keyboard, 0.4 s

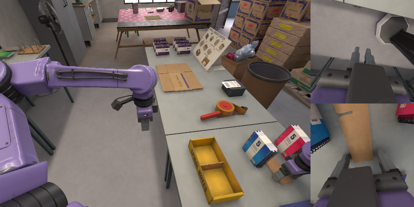R 581 684 260, 0 100 0, 99 0 13, 78. L -40 441 358, -1 100 0, 15 0 -99, 18. Base. Head 26 43. Camera 701, 0 68 74, 100 0 0

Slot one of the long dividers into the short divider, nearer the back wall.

R> f2 w1
